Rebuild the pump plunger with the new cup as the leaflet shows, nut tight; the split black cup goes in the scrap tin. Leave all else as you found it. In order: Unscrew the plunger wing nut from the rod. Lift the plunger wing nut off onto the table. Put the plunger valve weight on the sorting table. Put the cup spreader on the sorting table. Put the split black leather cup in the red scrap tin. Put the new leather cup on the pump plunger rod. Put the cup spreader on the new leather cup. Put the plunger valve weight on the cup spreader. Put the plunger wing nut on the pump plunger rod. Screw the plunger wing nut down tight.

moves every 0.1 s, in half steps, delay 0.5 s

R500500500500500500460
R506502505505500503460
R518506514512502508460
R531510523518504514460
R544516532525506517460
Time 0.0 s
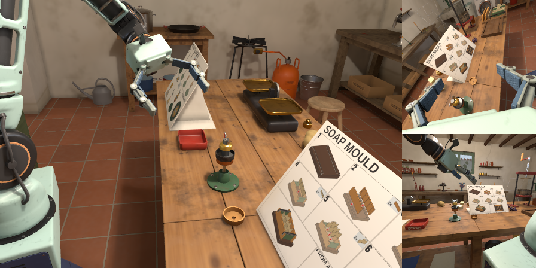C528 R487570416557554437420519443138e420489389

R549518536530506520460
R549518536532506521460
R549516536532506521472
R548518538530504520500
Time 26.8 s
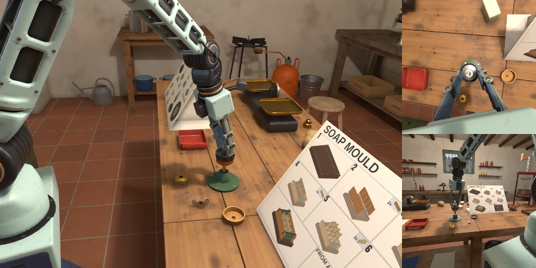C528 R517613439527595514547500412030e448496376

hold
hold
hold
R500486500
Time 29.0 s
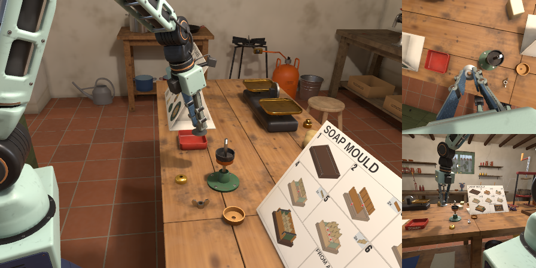C528 R496608456524595518560500420021e442494381

R499538502
R500524500
R500514500
R501506498
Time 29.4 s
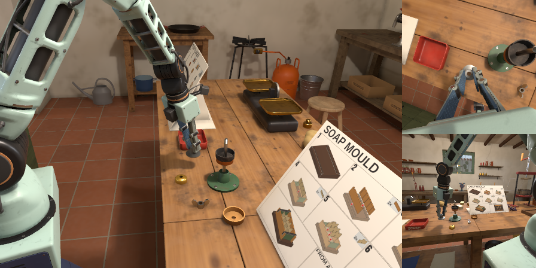C528 R492628459522595520566500425021e450500390

hold
hold
R500500500500498500513
hold
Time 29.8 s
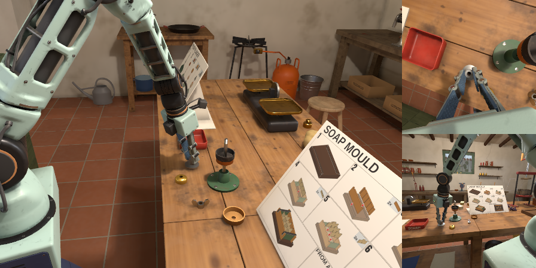C528 R492636460522595520567500425021e451503394

hold
hold
R500494500
R500482500
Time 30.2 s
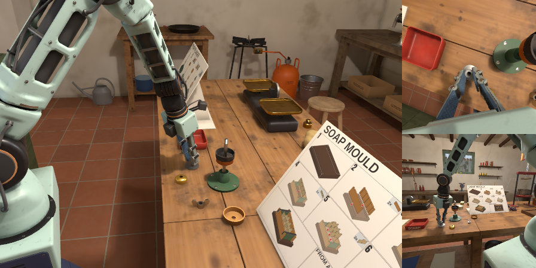C528 R492637459522595520567500426028e452503394

R502458496500502500500
R505432496
R510414489500504500500
R517404484501510498500
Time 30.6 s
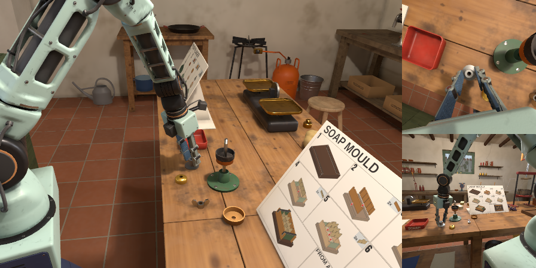C528 R492636459522595520567500426034e452503393

R524404479501514498540
R531408475500514500540
R541422465500514500540
R552444455500514500538
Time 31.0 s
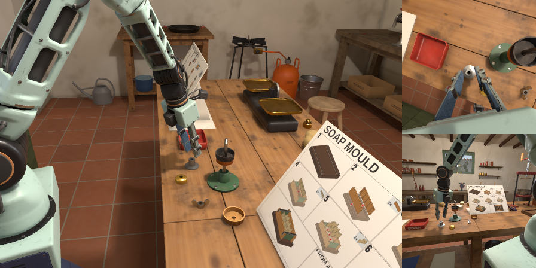C528 R493623458523595520566500425034e447498386

R562468449502514501500
R569488443501514498500
R558512449501512498500
R540534466501508498500
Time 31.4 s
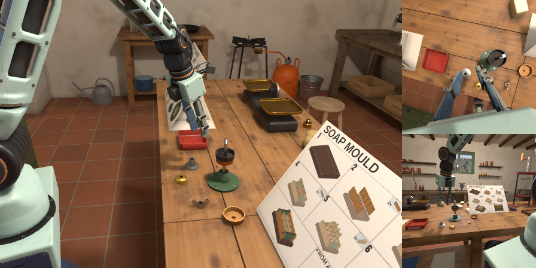C528 R500603452526595518557500418053e439492377

R523554481
R511566492
R501562498
R497548501
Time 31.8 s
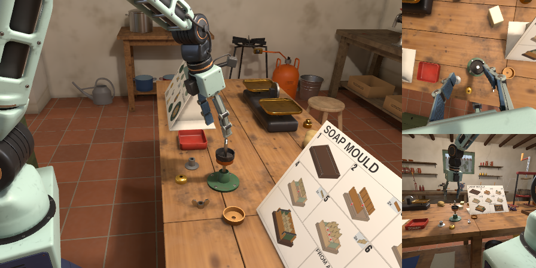C528 R514601440528594516549501413079e440492373

R500530500
R500520500
R500510500500500500460
R500502500500500500460
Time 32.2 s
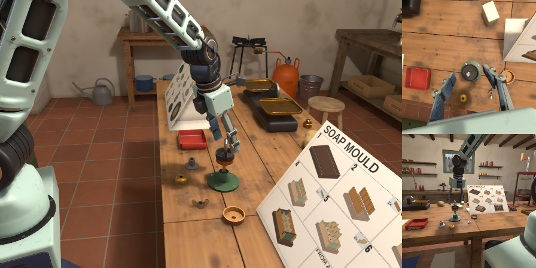C528 R516613438529594516548500412079e447496375

R500500500500500500460
hold
hold
hold
